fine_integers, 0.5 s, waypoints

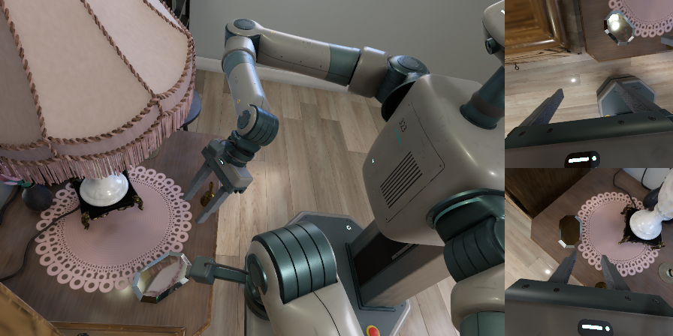R 556 33 120, 43 27 -86, 54 -84 0, 60. L 446 317 226, 0 0 -100, 0 -100 0, 128. Camera 540 441 766, -15 -64 -75, -98 1 19
55574,3314,11975,-27797,-8175,-7584,6030,44603,31679,22617,31392,10,-35,12800

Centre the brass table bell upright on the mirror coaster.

50256,-7202,12848,-27956,-7500,-7966,6028,44597,31648,22609,31412,8,-17,12800
